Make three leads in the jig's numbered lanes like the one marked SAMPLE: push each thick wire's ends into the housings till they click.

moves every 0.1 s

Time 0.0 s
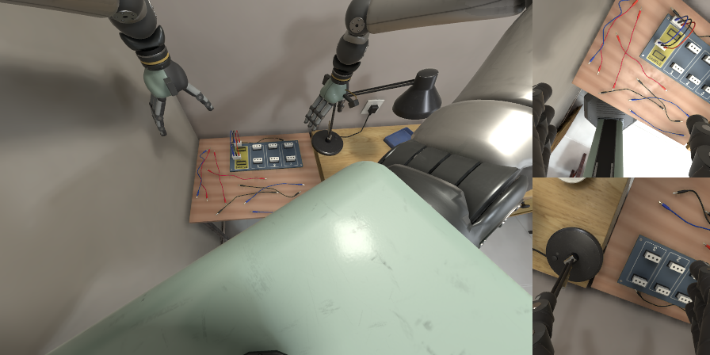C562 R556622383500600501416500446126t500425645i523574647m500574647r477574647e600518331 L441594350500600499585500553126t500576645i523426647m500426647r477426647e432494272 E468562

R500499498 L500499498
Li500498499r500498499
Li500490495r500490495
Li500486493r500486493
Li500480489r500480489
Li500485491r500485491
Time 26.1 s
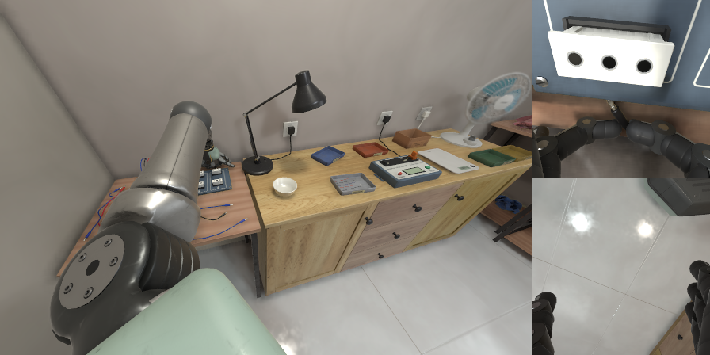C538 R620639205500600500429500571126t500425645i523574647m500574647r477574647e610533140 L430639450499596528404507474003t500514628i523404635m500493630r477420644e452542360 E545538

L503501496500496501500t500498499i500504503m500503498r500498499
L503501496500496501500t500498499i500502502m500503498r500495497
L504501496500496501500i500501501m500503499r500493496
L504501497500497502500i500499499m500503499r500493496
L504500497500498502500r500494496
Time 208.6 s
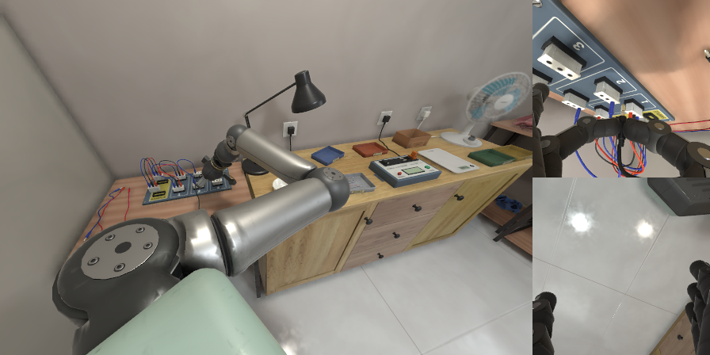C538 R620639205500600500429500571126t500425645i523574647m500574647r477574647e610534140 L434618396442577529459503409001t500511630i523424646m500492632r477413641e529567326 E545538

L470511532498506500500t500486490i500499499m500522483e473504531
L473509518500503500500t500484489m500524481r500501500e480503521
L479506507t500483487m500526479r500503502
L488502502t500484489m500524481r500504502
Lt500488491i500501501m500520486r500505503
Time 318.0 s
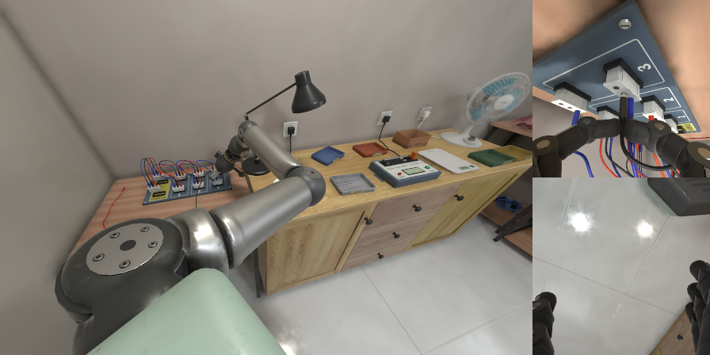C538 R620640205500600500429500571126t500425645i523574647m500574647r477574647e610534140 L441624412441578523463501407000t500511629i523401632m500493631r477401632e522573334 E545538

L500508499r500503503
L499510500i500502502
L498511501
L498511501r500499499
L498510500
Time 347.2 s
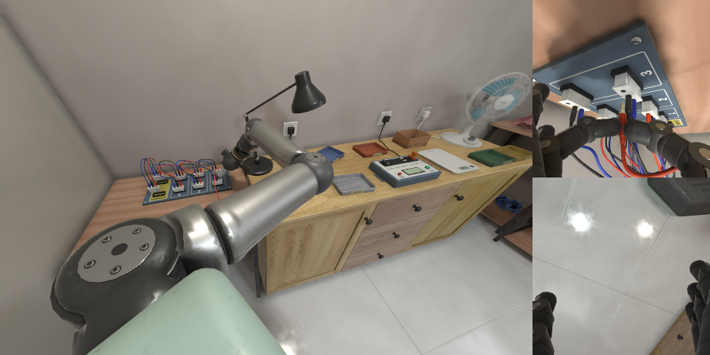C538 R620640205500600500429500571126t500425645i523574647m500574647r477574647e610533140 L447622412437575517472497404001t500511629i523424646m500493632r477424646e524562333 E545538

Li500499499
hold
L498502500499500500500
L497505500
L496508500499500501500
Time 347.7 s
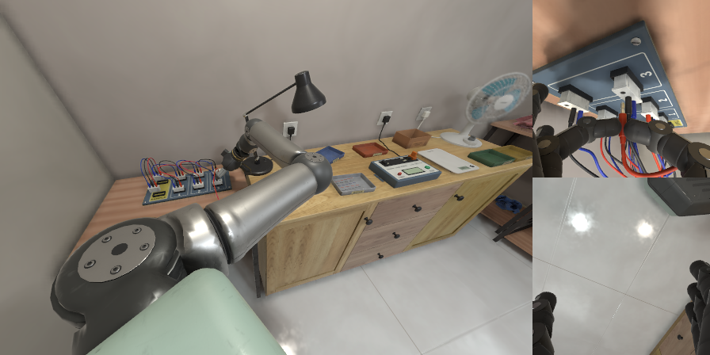C538 R620640205500600500429500571126t500425645i523574647m500574647r477574647e610533140 L446623412436576516472496404001t500511629i523423645m500493632r477424645e524563334 E545538

L497510500499500501500
L498509500499500500500
L499508500
L499507499
L499507499t500491495i500499500m500516489r500499500
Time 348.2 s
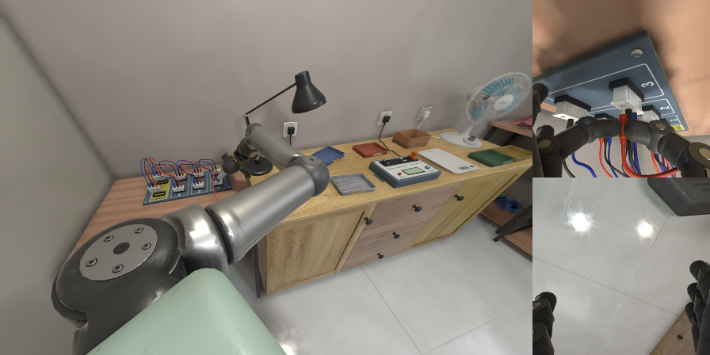C538 R620640205500600500429500571126t500425645i523574647m500574647r477574647e610533140 L445627413436575515472495404001t500512630i523423645m500493631r477424645e523565334 E545538

Lt500489493m500517487
Lt500487490m500518487
L500502500t500485488m500518487
Lt500486490m500516490
Li500501500
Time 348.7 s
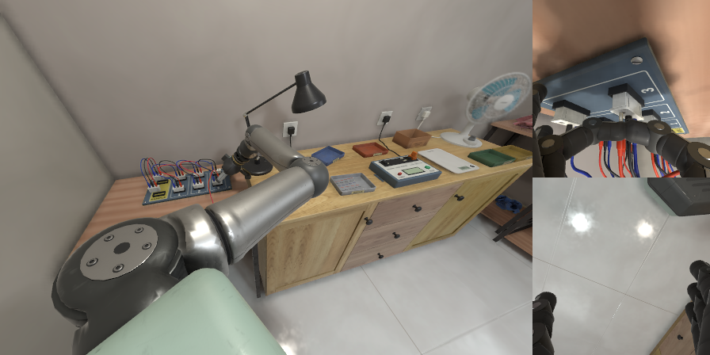C538 R620640205500600500429500571126t500425645i523574647m500574647r477574647e610533140 L446629413436575515472495404000t500510629i523422645m500498627r477423645e523566334 E545538

Lt500485490m500518488
Lt500485489m500520486
Li500498500m500519487r500499499
Lt500491493i500491496m500512492r500491496
Lt500497498i500486492m500500499r500481489
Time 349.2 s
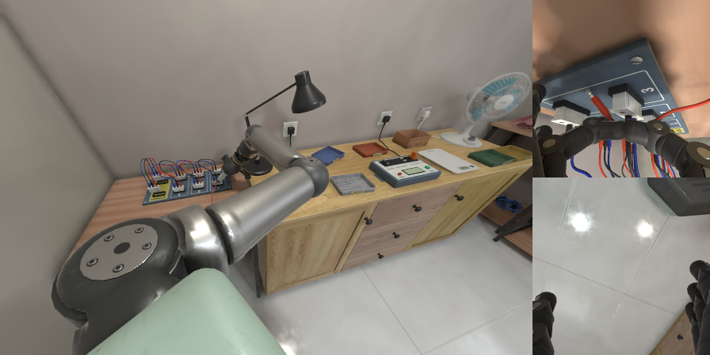C538 R620640205500600500429500571126t500425645i523574647m500574647r477574647e610533140 L446629413436575515472495404000t500510629i523420644m500498628r477420644e523566334 E545538

L498499499t500505500i500481488m500489503r500482488
Lt500508501i500482487m500487503r500484488
Lt500507500r500490492
L499500500t500504500
Lm500498500
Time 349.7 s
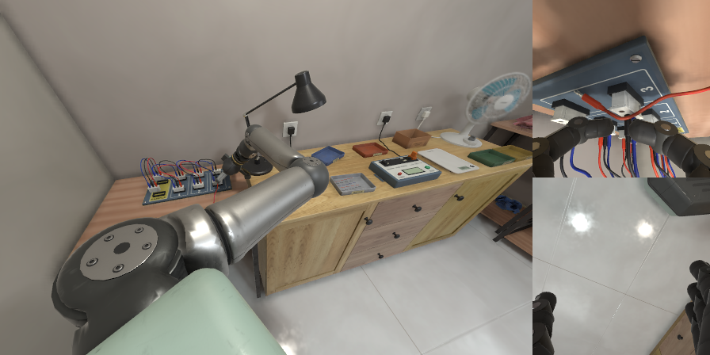C538 R620640205500600500429500571126t500425645i523574647m500574647r477574647e610533140 L445629413436575515472495404013t500516629i523398630m500485631r477398630e523566334 E545538

L499498500
L498494500502500498500m500501500
L496491500503500497500t500499500
L495489500503500497500e501488501
L497491500502500497500e500490501
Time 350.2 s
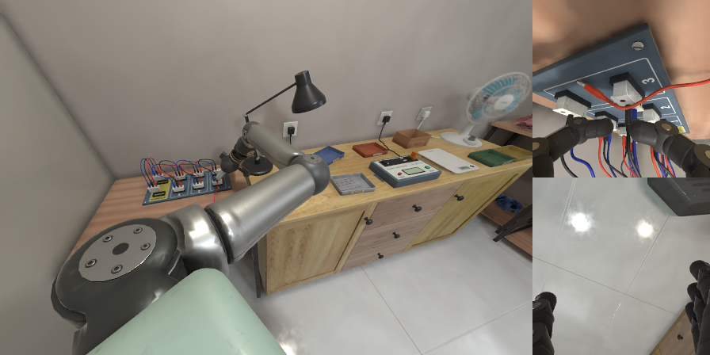C538 R620639205500600500429500571126t500425645i523574647m500574647r477574647e610533140 L444625413438577518471499404013t500516629i523398629m500486631r477398629e523563334 E545538

L498495499501500498500
hold
hold
hold
hold
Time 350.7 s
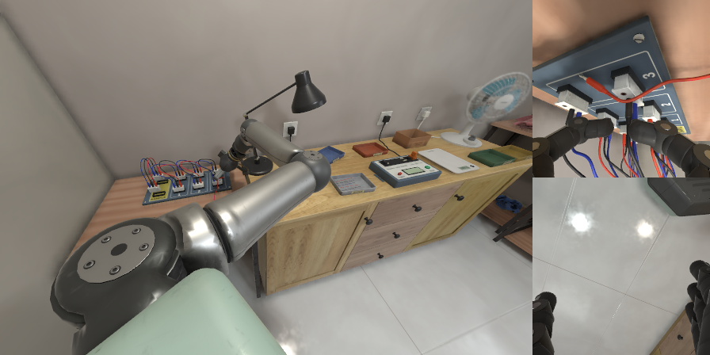C538 R620640205500600500429500571126t500425645i523574647m500574647r477574647e610533140 L444624413440578518471500404012t500516629i523398629m500486631r477398629e523562334 E545538

hold
hold
L498500500
hold
hold
L499502500
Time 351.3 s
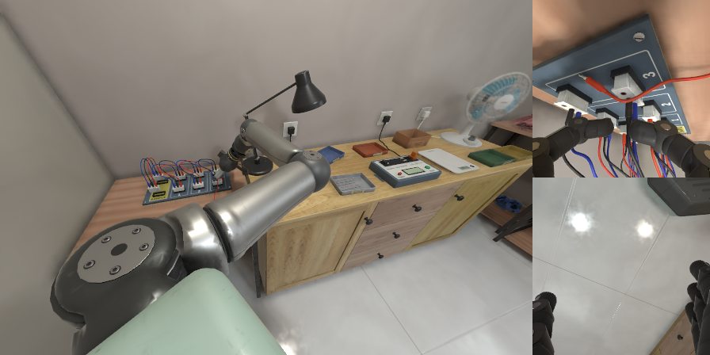C538 R620640205500600500429500571126t500425645i523574647m500574647r477574647e610533140 L444624413440578518471500404012t500516629i523398629m500486631r477398629e523562335 E545538

L499503500t500499500m500502500
Lt500496500m500505500
Lm500505500
L500500499t500496500m500505500
Lt500496500m500505500
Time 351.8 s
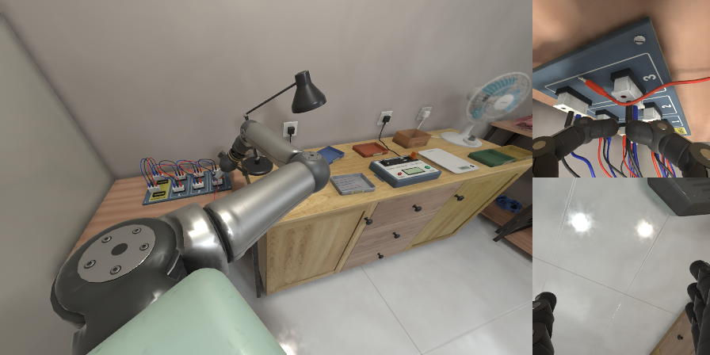C538 R620640205500600500429500571126t500425645i523574647m500574647r477574647e610533140 L444625413440578518471500404005t500513629i523398629m500490631r477398629e523563335 E545538

Lm500505500
L499500500t500496500m500504500
L499503500t500496500
L498506500t500501500m500501499
L499507500t500499498i500502502m500505497r500502502
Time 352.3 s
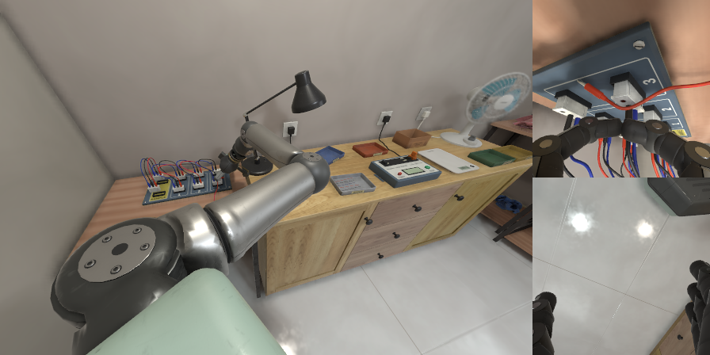C538 R620640205500600500429500571126t500425645i523574647m500574647r477574647e610533140 L444627413440578518471500404000t500509629i523398629m500494631r477398629e523563335 E545538

L499506500i500504503r500506505
Lt500493496i500505504m500513492
L498501500t500496498i500506505m500507496r500506505
Lt500499500i500506505m500503499r500506505
Li500506504m500502499r500507505
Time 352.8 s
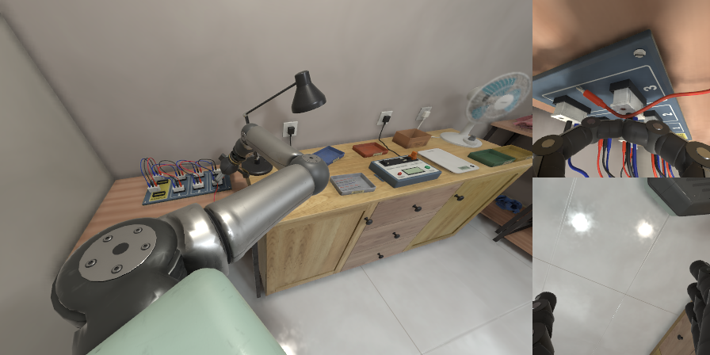C538 R620640205500600500429500571126t500425645i523574647m500574647r477574647e610533140 L444628413440578518471500404000t500509628i523404635m500496630r477405635e523564335 E545538

L499498499i500505504r500505503
L503488498t500502500i500501500m500499499r500500499
L508477496501498499500t500506500i500493495m500493499r500492494
L515472491505490495500t500508501i500490492m500489500r500489491
L518471486509480491500t500507500i500491493r500491493
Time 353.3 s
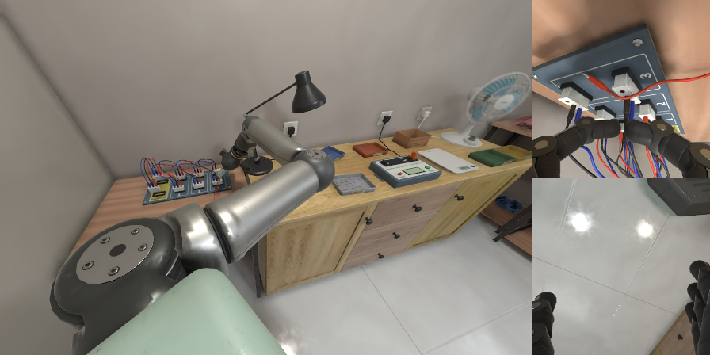C538 R620640205500600500429500571126t500425645i523574647m500574647r477574647e610533140 L448620411441579517478504403006t500513629i523403633m500490630r477403634e525559333 E545538

L513473484513470488500r500494495e499458499
L505477484515462486500t500502500e491453504
L499481484515459486500e485456507
L497483485514458488500e482460507
L497485485513456489500e478460507
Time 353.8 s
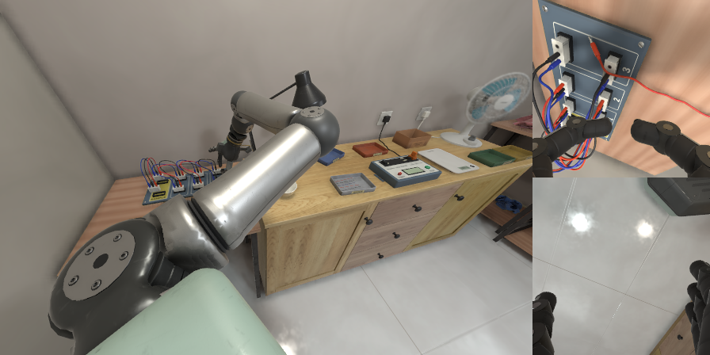C538 R620640205500600500429500571126t500425645i523574647m500574647r477574647e610533140 L452609403452588505540526412016t500518629i523398629m500484631r477398629e520535334 E545538

L497487485511455490500e475461507
L496489484510455492500e474464506
L496491483508454493500
L497493483506453495500
L497495482505453496500
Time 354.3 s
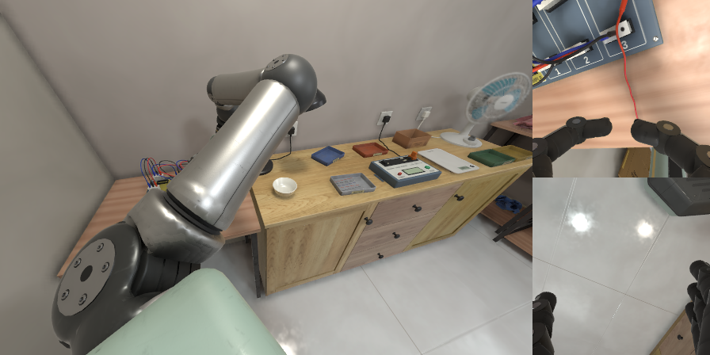C538 R620640205500600500429500571126t500425645i523574647m500574647r477574647e610533140 L451603393471595487595527488016t500518629i523398629m500484631r477397629e506516337 E545538

L497496482504453498500
L497497481502452499500e466473501
L497499481499452501500e463475501
L496500481498453502500
L496501481496453503500
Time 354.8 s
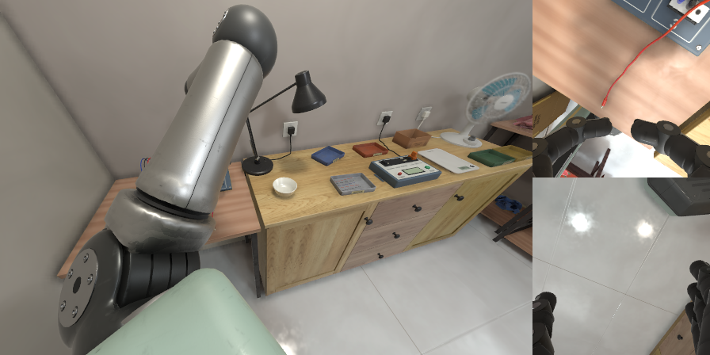C538 R620640205500600500429500571126t500425645i523574647m500574647r477574647e610533140 L450602383490595472568527568016t500518629i523398629m500484631r477397629e488502337 E545538

L497502481494454504500
L497504482493454506500
L497506483491455507500
L497507483489456508500
L497509483487456509500
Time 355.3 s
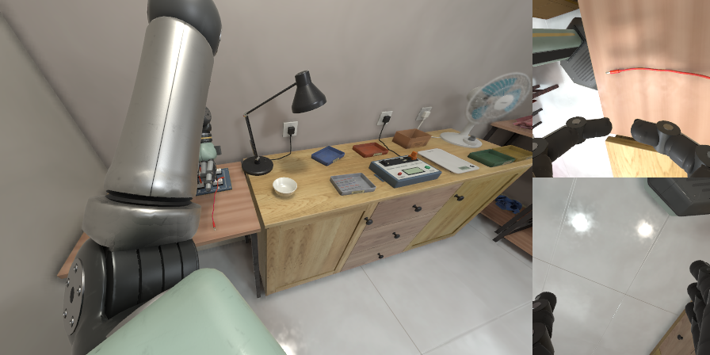C538 R620639205500600500429500571126t500425645i523574647m500574647r477574647e610533140 L449604373510590458490543590016t500518629i523398629m500484631r477397629e467496337 E545538

L498511484486457510500
L498512486484458512500
L498513487482459513500
L498515488481460513500
L497517488479460514500
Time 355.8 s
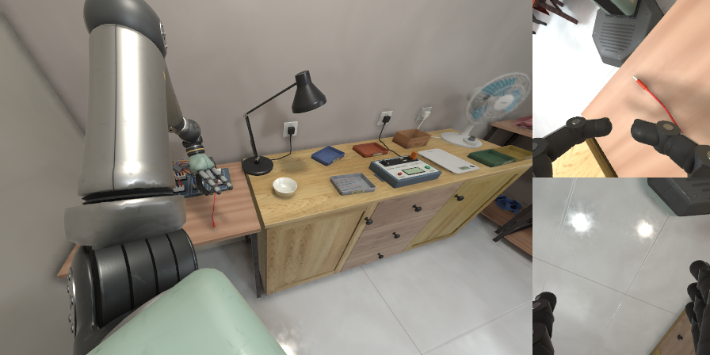C538 R620639205500600500429500571126t500425645i523574647m500574647r477574647e611533140 L448611365529580447424553538016t500518629i523398629m500484631r477397629e444500339 E545538

L497518489477461515500
L498519489476463516500
L499520488475466517500
L498520489477471515500
L498520490480476513500
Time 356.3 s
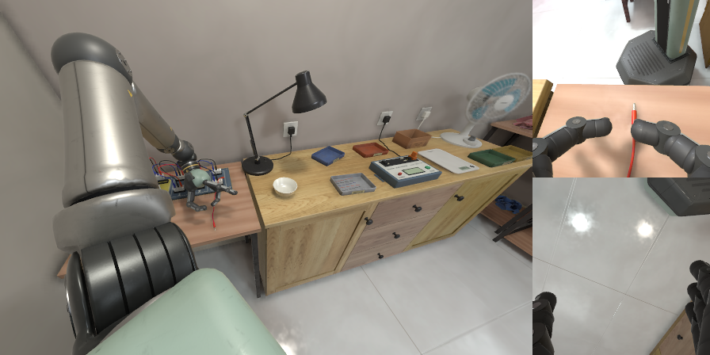C538 R620639205500600500429500571126t500425645i523574647m500574647r477574647e611533140 L448622359546565440412526461016t500518629i523398629m500484631r477397629e424512340 E545538

L499520493488485508500
L500518496495495503500
L500511498
hold
L500499499501500500500
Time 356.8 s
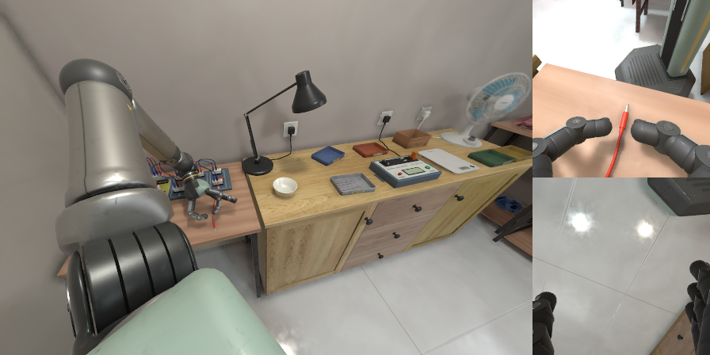C538 R620639205500600500429500571126t500425645i523574647m500574647r477574647e611533140 L448629358549561438416514447016t500518629i523398629m500484631r477397629e420520342 E545538

hold
L500500498501500500500
L502506496502500501500
L504512494504500502500
L505516493505500503500
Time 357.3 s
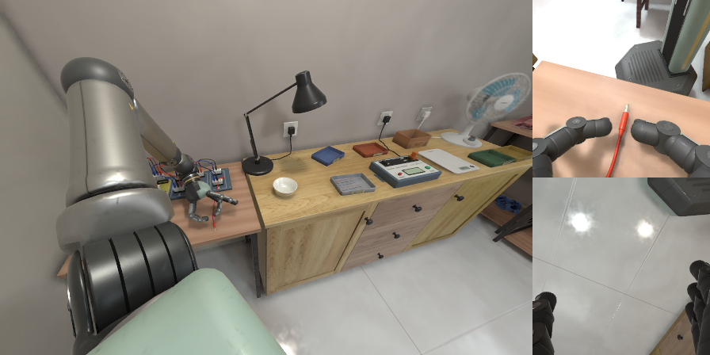C538 R620639205500600500429500571126t500425645i523574647m500574647r477574647e611533140 L449632356548564440416514448016t500518629i523398629m500484631r477397629e421519343 E545538

L504516492504500503500
L503513494
L501509496
L500505498501500500500
hold
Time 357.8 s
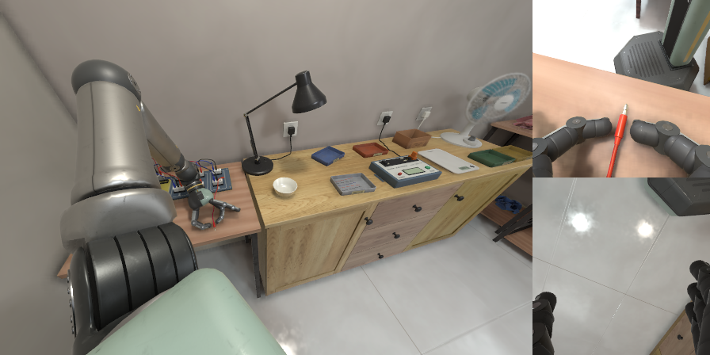C538 R620639205500600500429500571126t500425645i523574647m500574647r477574647e611533140 L450638354546568443416514448015t500517628i523398629m500484631r477397629e423520344 E545538

hold
Lt500497501m500504500
Lt500495501m500505500
Lm500505500
Lm500505500
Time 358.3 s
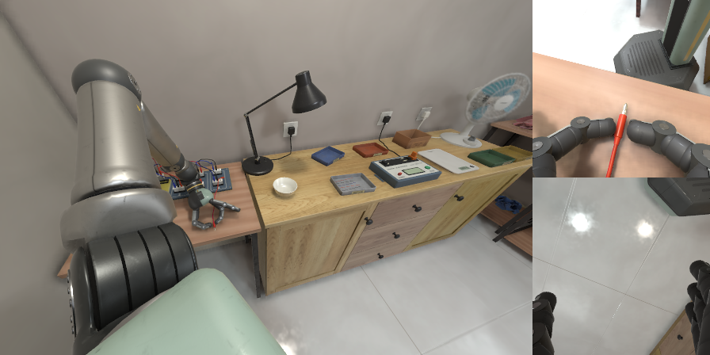C538 R620640205500600500429500571126t500425645i523574647m500574647r477574647e611533141 L450638354546568443416514448008t500513628i523398629m500488631r477397629e423520344 E545538

Lt500497501m500505500
Lm500505500
Lt500500501m500503500
Lt500497497i500502502m500509494r500502502
Lt500491494i500505504m500517487r500506505
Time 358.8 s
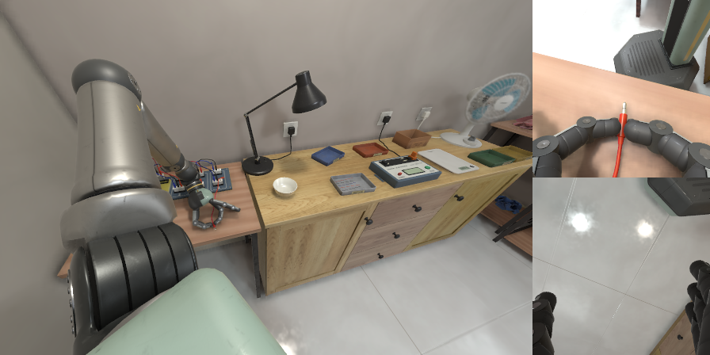C538 R620640205500600500429500571126t500425645i523574647m500574647r477574647e611533141 L450638354546568443416514448002t500512628i523398629m500492632r477397629e423520344 E545538

Lt500486490i500506505m500523481
L500496499i500506505r500506505
L500489499t500485490i500506505m500524481r500506505
L500482499t500486491i500507505m500522483r500506505
L499478499t500490494i500507505m500518488r500507505e506485495
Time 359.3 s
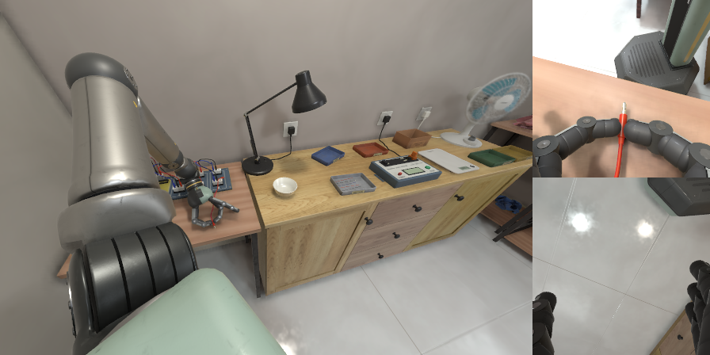C538 R620639205500600500429500571126t500425645i523574647m500574647r477574647e611533140 L450634354546568443416514448002t500511628i523407637m500492631r477406636e423517342 E545538

L500482499t500493496i500507504m500513492r500507504e507488497
L500492499i500507504r500507504e503496499
Li500507504r500507504
Li500507503r500507504
hold
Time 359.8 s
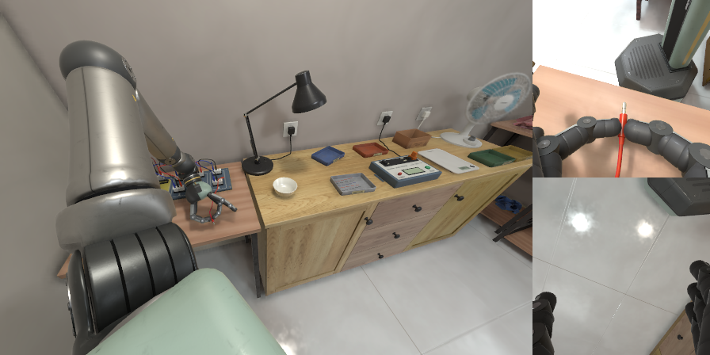C538 R620639205500600500429500571126t500425645i523574647m500574647r477574647e611533140 L450630354546568443416514448001t500512628i523416643m500493631r477415642e425513341 E545538

L500493498503503498500i500504502r500504502e507494500
L501482496508509496500e519482497
L502470494513516493500e533470493
L504459491517523490500i500502501r500502501e543461487
L504453490519528489500i500501500m500514491e547458479
